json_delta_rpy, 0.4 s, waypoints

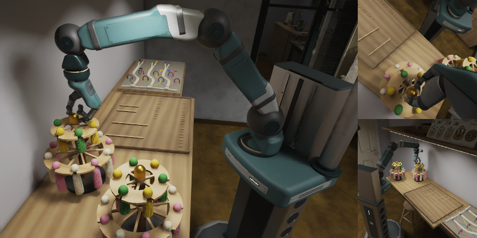R 608 -233 274, 51 -31 -80, -68 42 -60, 14, tips 15 25 125, 16 65 126, 6 44 73. Base. Camera 619 462 658, -40 -76 -51, -90 44 6

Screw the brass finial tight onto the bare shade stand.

{"arm": {"position": {"x": 3.3, "y": 1.3, "z": -0.2}, "rotation": {"roll": 0.0, "pitch": 0.0, "yaw": -29.6}, "grip": 0.00, "thumb": {"thumb_x": 0.9, "thumb_y": 10.1, "thumb_z": -1.6}, "index": {"index_x": 0.9, "index_y": -7.6, "index_z": -1.5}, "middle": {"middle_x": 0.8, "middle_y": 0.0, "middle_z": -5.2}}, "base": {"forward": -0.1, "left": 0.0, "turn_left": 0.0}}
